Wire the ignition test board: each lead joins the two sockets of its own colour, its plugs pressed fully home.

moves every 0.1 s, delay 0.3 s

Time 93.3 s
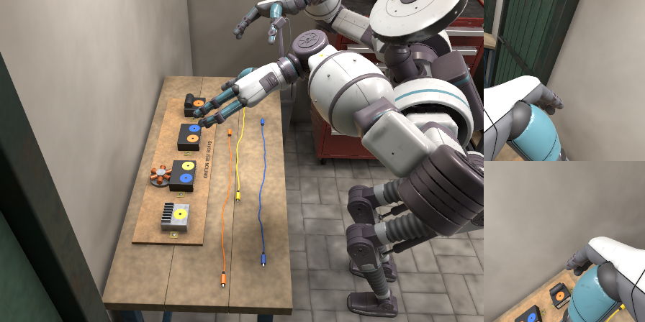C543 R509668584452557433425513565119t521486652i530630654m506630655e593701688 L482649466422557527537508592119t521513652i530370654m506370654e581628373

hold
B498503503
B491509511
B483517522
B476523531
B472527536
B471528536
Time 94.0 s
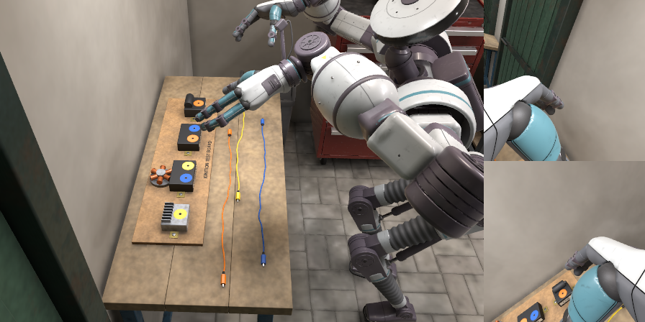C543 R509669579454557432424514563119t521486652i530630654m506630655e592701685 L485649460422557524535508593119t521514652i530370654m506370654e585628371

B474526533
B479520526
B487513517
hold
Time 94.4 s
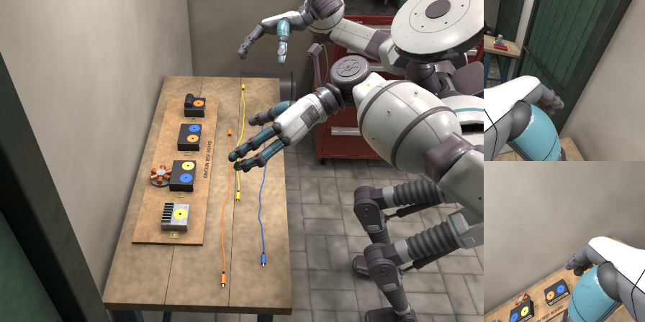C543 R514668548461557428417513555119t521486652i530630654m506630655e585701666 L503649427419557517525508596119t521514652i530370654m506370654e610628352

hold
hold
hold
hold
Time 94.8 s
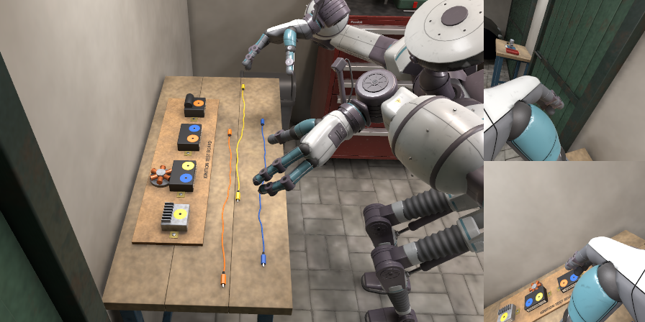C543 R518668537464557426415513552119t521486652i530630654m506630655e582701654 L512649415419557513521507597119t521514652i530370654m506370654e625628342

hold
hold
hold
hold
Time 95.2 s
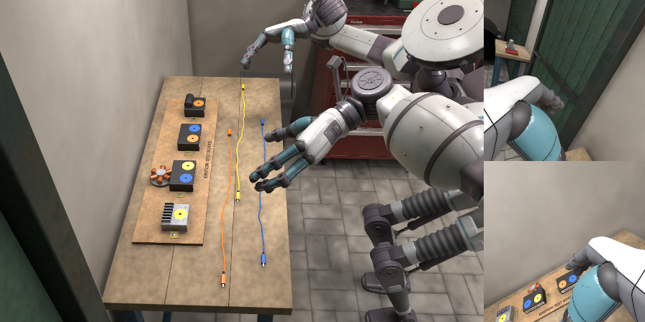C543 R517668538464557426415513552119t521486652i530630654m506630655e582701655 L511649416419557513521508597119t521514652i530370654m506370654e624628343

hold
L501499499
R501495500e497502496 L501495500e502494501
R501488500e494501492 L501488500e505484502
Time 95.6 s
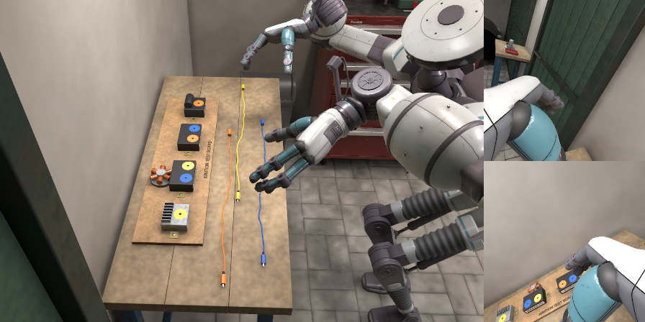C543 R517668538464557426415513552119t521486652i530630654m506630655e582701655 L511649417419557513521508597119t521514652i530370654m506370654e624628343

R500481500e494496490 L501481500e506475503
R501476500500500501500e494491490 L501476500e506471504
R501472500e492487489 L501472500e507470504
R500475499e493486491 L501475500500500501500e506473503
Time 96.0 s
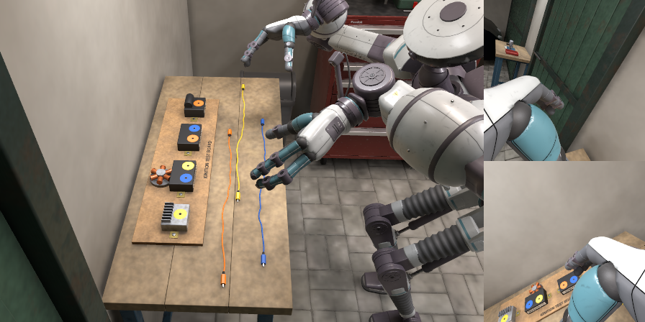C543 R517664538464557426415513551119t521486652i530630654m506630655e581701653 L511645416419557513521508597119t521514652i530370654m506370654e625625343

R499478499e496485493 L500478500e504475503
R500480499e498486494 L499480500e503476503
R500480500e499485495 L499480500e503475503
R500479501e499485495 L500479500e504475503
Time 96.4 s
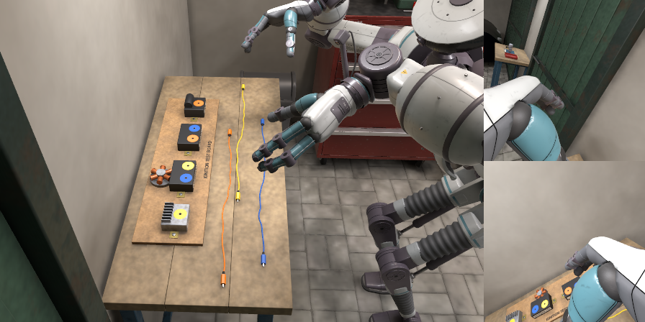C543 R517653538463557426415512552119t521486652i530630654m506630655e578696649 L512634416418556513521508597119t521514652i530370654m506370654e628612344

R500478501e498485494 L501478500e504476503
R500480500e498486494 L500480500e503477502
R499482499e499487494 L499482500e502476503
R499483500e500488494 L499483500500500499500e502475503
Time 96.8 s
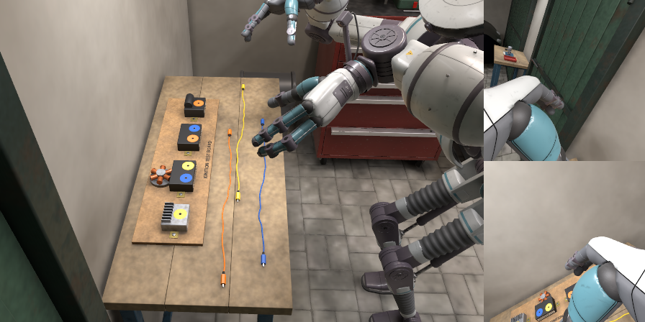C543 R517643538463557426415512552119t521486652i530630654m506630655e577689646 L511624416418556513521508597119t521514652i530370654m506370654e630601346

R499487500e502491495 L499487500e502476502
R500494500500500499500e501498495 L499494500e500484501
R500500500e499503495 L499500500
hold
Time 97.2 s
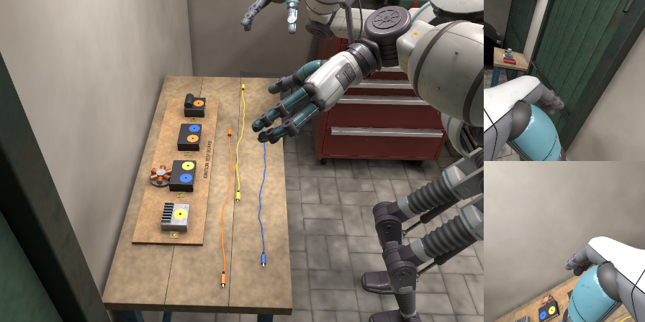C543 R517635538463557426415512552119t521486652i530630654m506630655e576684644 L511616416419557513521508597119t521514652i530370654m506370654e631591347

hold
hold
hold
Lm500501500
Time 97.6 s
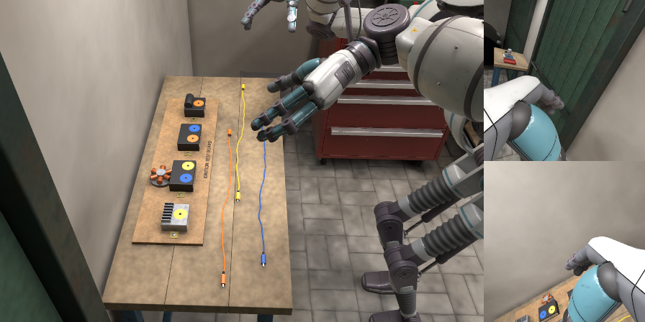C543 R517635538464557426415513552119t521486652i530630654m506630655e577684642 L510616416419557513521508597119t521514652i530370654m506370654e631587347

Li497500500m500518500
Li494500500m500549485
Li493500499m502566457
Li495500499m503551443
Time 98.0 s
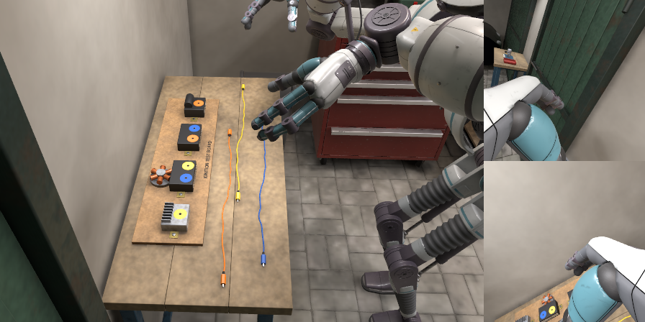C543 R517635538464557426415513552119t521486652i530630654m506630655e576684642 L511616416419557513521508597119t521514652i530370654m506371655e631587347

R500500500 Lm503523458
hold
Lm500501495
Lm500500498
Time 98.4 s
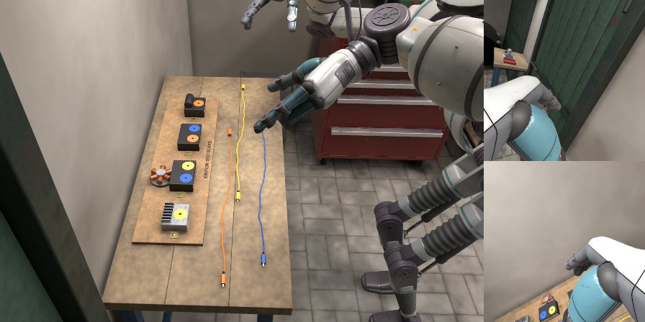C543 R517635538464557426415513552119t521486652i530630654m506630655e576684642 L511616416419557513521508597086t521514652i522371653m508443604e631587347

hold
Rm500499500
Ri497500500m500482500
Ri494500500m500450485
Ri493500499m502434457
Ri495500499m503449443
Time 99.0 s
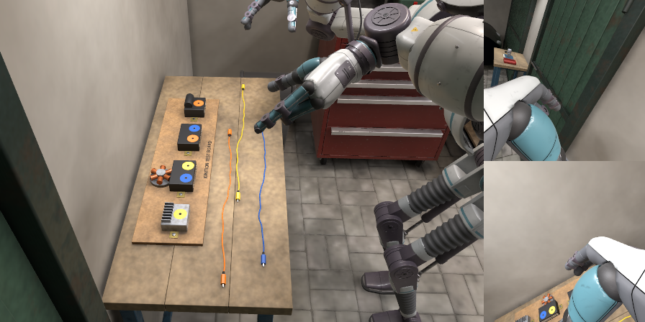C543 R517635538464557426415513552119t521486652i530630654m506629655e577684642 L511616416419557513521508597085t521514652i522371653m509446593e631587347

Rm503478458
hold
Rm500499494
hold
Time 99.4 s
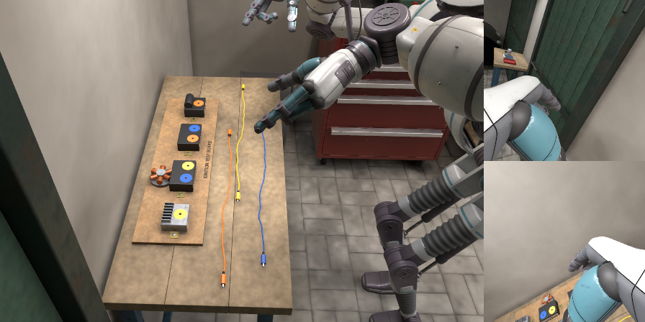C543 R517635538464557426415513552086t521486652i522629653m508557604e577684642 L511616416419557513521508597085t521514652i522371653m509446593e631587347

hold
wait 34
R500503495501499500500t500503501i500490502 L500500500501502500500t500497501i500510502
R499507488501498500500t500506501i500486502 L499500499502505501500t500494501i500514502
R498514477502496500500t500509501i500486501 L498501497503509502500t500491501i500514501
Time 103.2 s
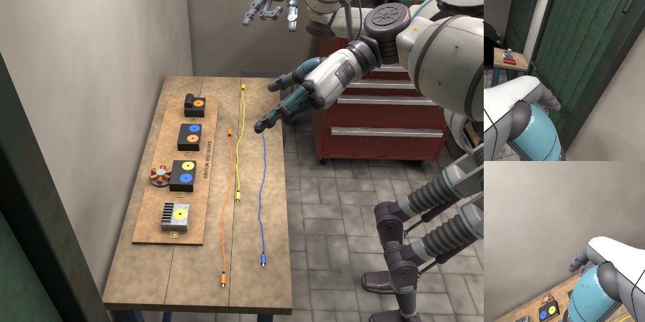C543 R517635538464557426415513552086t521486652i522629653m508554593e576684642 L511616416419557513521508597085t521514652i522371653m509446593e631587347

R498520467503494500500t500510500i500489500 L498501496505512503500t500490500i500511500
R497525459504493499500t500510500i500490500 L497502495506515504500t500490500i500510500
R497528456504492499500t500510500i500489496 L496502495506517505500t500490500i500511496
R497529455504492499500t500510500i501489490 L495502496507517507500t500490500i501511490
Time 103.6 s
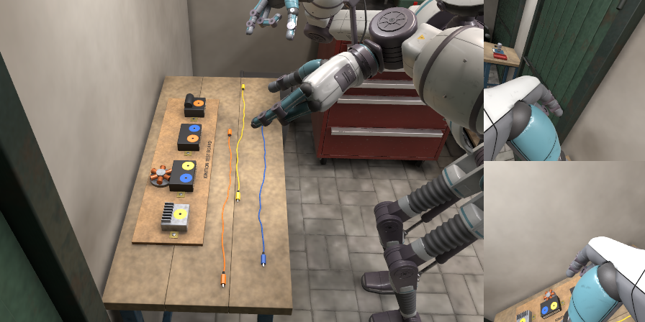C543 R516640531467559426413512548069t522494653i522614654m508554593e574685639 L510616417420555523530505595069t522506653i522386654m509446593e633594343

R497530456504492499500t500510499i502490485 L495502497507517508500t500490499i502510485
R497531457504493499500t500510494i502492485e485511473 L496503497506516510500t500490494i502508485
R497531457504493498500t502511486i502492491e485510473 L495503497505515511500t502489486i502508491
R498531456505493499500t502511482i501491497e485511471 L495504497503514512500t502489482i501509497
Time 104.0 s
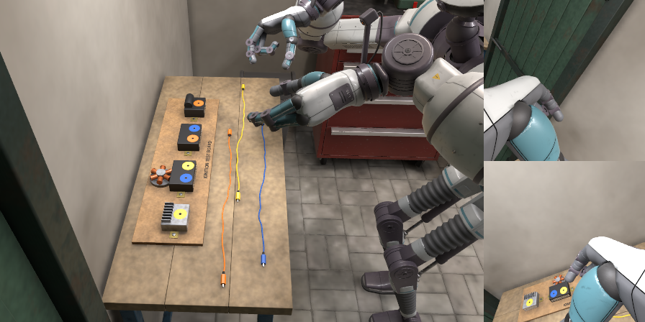C543 R515652512477564427408511538049t522507653i523598647m508554593e566691628 L509616415424546546552500586048t522493653i523402647m509446593e637621333

R498532457505494499500t501509487i501490500e487511469 L494504497501514513500t501491487i501510500
R498532458505494499500t500509493i500495500e488511469 L494504497497512514500t500491493i500505500
R498532458505494499500t500509498i500496500e489510469 L494504497494510515500t500491498i501504500
R498533458505495499500t500508499i500498500e489510469 L495505498492509514500t500492499
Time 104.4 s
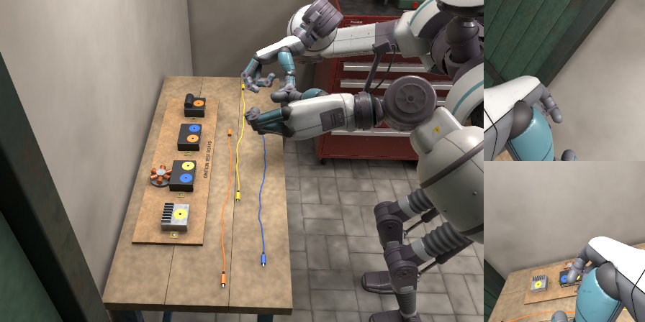C543 R514667493486570430405510529028t524523637i525586635m508554593e559696615 L507617415430532564569505572027t524478637i525414635m509446593e637653330

R498534459506496500500t500503500e490508469 L495505498491507514500t500497500i500502500
R498535459507496501500t500502500i500499500e491508468 L494505498490506514500t500498500
R498534459507495501500t500502500e492507468 L494505498488505513500t500498500
R498535460507496501500t500499500i500499500e492506468 L494505498487504512500t500501500i500501500
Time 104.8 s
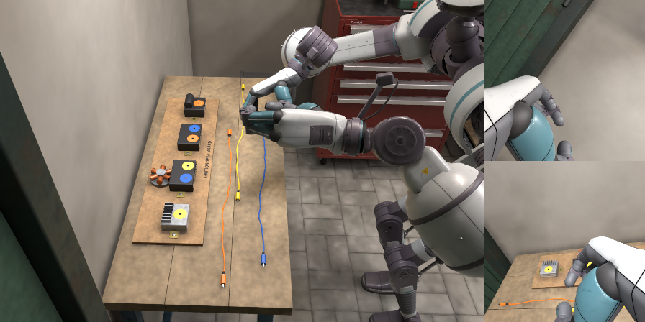C543 R513681474493576435403510522015t524533633i526581635m508554593e554700601 L504619414435526572576527559014t524467633i526419635m509446593e638673332

R498536460507496501500t501503499i501495498m500500499e492505467 L495505499487503512500t501497499i501504499m500500498
R499536460508496502500t500501500i500500499m500500501e493504466 L495505499486502511500t500499500i500500499m499500500
R499536460508497502500t500501500i500499500m500500501e494503465 L494506499486502511500i500501500
R498536460508497503500t500501500i500502501e495502464 L494506499486502511500t500499501i500498501m500500501
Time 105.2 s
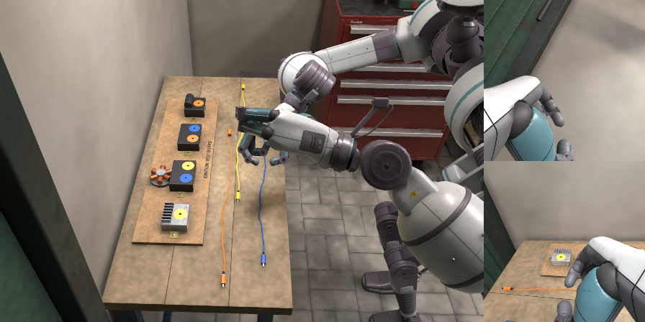C543 R512697457497583444402507516013t524534633i526580635m508554592e549703587 L502621413435527571572551546013t524466633i526420635m509446593e640678333

R498536461509496504500t500501500i500501501e496502463 L494507499485502510500t500499500
R499533465508497504500e497501465 L494506500484502510500i500499500
R499528470507498503500e498500469 L494507500484501510500
R499520478505498502500e499500477 L494507500485501510500
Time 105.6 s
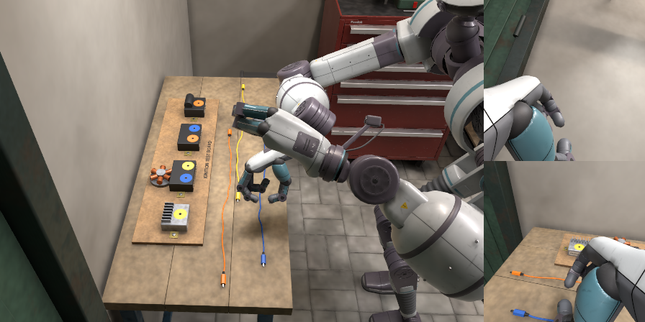C543 R511714439497589455401502511011t524536633i526579635m508554593e546704571 L499624413432531567563571530010t524464634i526421635m508446593e641676333

R499512487503499502500e499500486 L494507499485502510500
R500506495 L493509500484502510500
L493509501484502510500
R500500500 L493509500484502510500
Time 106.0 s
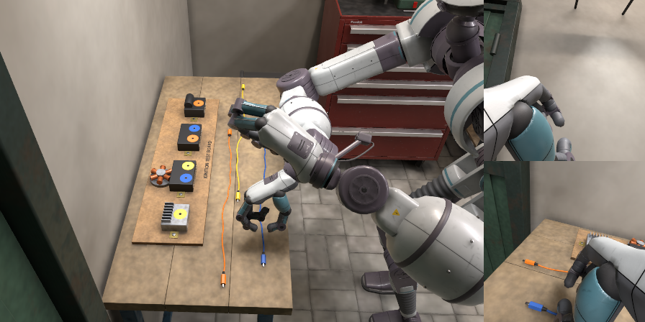C543 R511725428495593464400497507011t524536633i526580635m508554593e545704558 L496627412428536560551585510010t524464633i526420635m508446593e642669331

L493509500484503510500
L491510499485502510500
L491512500486502511500
L491513500486502513500
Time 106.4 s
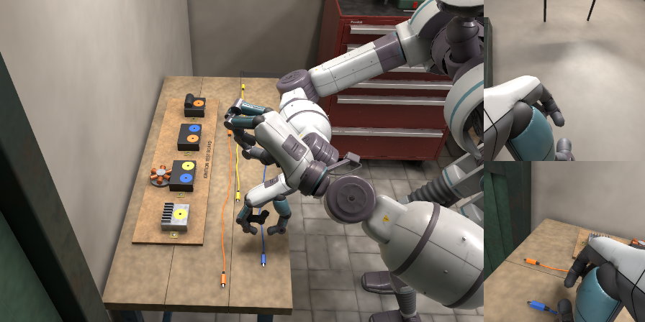C543 R511726427494593464400497507011t524536633i526580635m508554593e545705556 L493631412424539553537592486010t524464633i526420635m508446593e641662330

L490514500487502513500
L491512500489502511500e491491500
L493510500491502509500e492490500
L494509500491502508500e492500501
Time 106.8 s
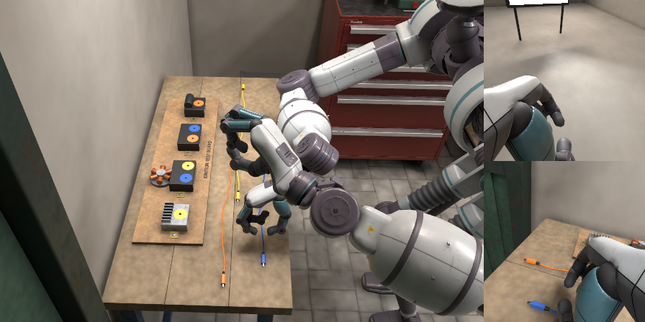C543 R511726427494593464400497507011t524536633i526580635m508554593e545705556 L489636412419535547519592465010t524464633i526420635m508446593e638660330

L492511500490503509500e490514502
L490514500488503511500e486520504
L489517499487503512500
L489516499487504513500
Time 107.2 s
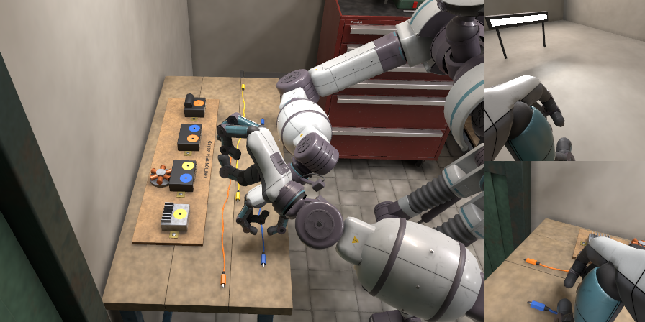C543 R511726427494593464400497507011t524536633i526580635m508554593e545705556 L485640412415530544505587451010t524464633i526420635m508446593e634659330

L490516500487504513500
L489516500488504513500
L489516499488504513500
L488517499488504512500
